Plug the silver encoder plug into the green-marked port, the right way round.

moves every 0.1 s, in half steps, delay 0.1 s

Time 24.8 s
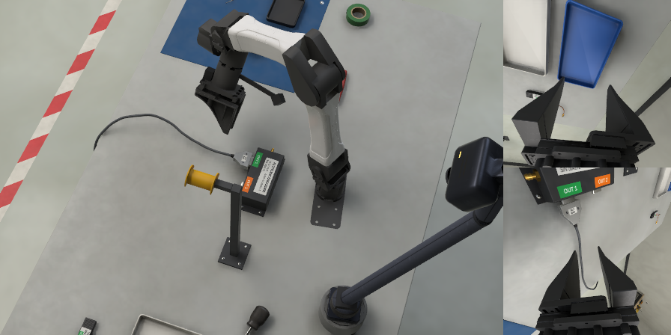C561 R499916501475582448474443422036 L452912343502600500484500401075

hold
hold
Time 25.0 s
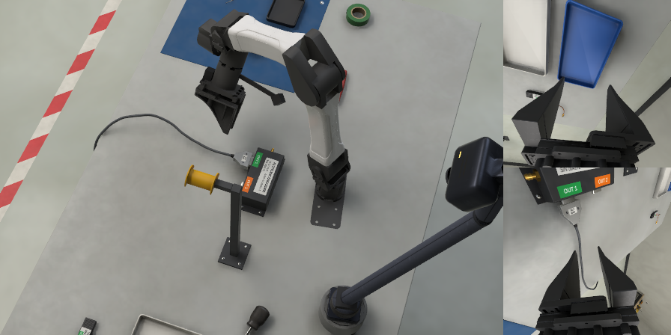C561 R499916501475582448474443422036 L452912343502600500484500401075

hold
hold
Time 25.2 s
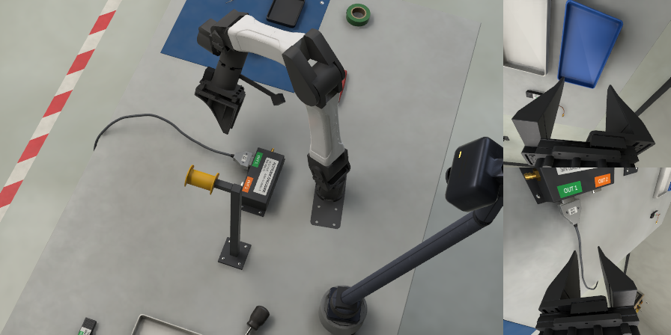C561 R499916501475582448474443422036 L452912343502600500484500401075

hold
hold
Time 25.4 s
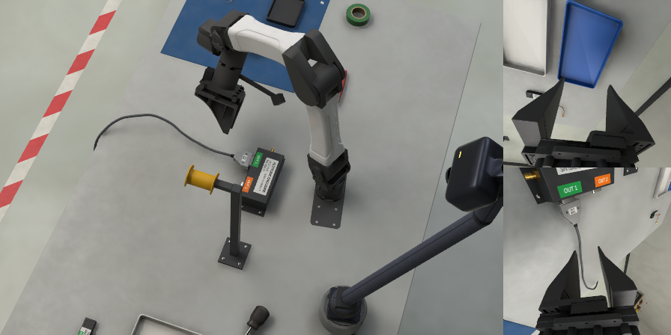C561 R499916501475582448474443422036 L452912343502600500484500401075

done
